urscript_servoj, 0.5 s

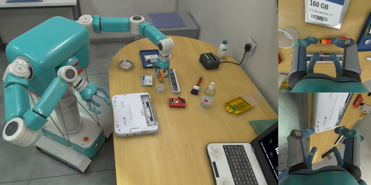R joints 67 59 -31 133 63 -95 77, 477 -187 906, 61 21 -76, 79 -9 61, 70, tips 0 -42 123, 42 0 123, 0 42 123, -42 0 123. L joints 90 48 -70 66 -90 96 -154, 595 267 804, -4 6 -100, -98 19 5, 49, tips 0 31 123, 31 0 123, 0 -31 123, -32 0 123. Torso joints 260. Base. Camera 921 -764 1674, -30 65 -69, 90 44 3
servoj([1.1679, 1.0299, -0.5461, 2.3199, 1.1041, -1.6581, 1.3372]) # right
rq_move(113) # right
set_thumb([0.000, -0.042, 0.123]) # right
set_index([0.042, 0.000, 0.123]) # right
set_middle([0.000, 0.042, 0.123]) # right
set_ring([-0.042, 0.000, 0.123]) # right
servoj([1.5721, 0.8396, -1.2136, 1.1582, -1.5708, 1.6840, -2.6889]) # left
rq_move(155) # left
set_thumb([0.000, 0.031, 0.123]) # left
set_index([0.031, 0.000, 0.123]) # left
set_middle([0.000, -0.031, 0.123]) # left
set_ring([-0.032, 0.000, 0.123]) # left
set_torso([0.260])
set_base([0.000, 0.000, 0.0000])

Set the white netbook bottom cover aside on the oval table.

set_index([0.042, 0.000, 0.124]) # right
set_middle([0.000, 0.042, 0.124]) # right
set_ring([-0.041, 0.000, 0.124]) # right
servoj([1.5795, 0.8417, -1.2112, 1.1582, -1.5666, 1.6925, -2.6882]) # left
rq_move(154) # left
set_ring([-0.031, 0.000, 0.123]) # left
set_base([0.000, 0.000, -0.0001])
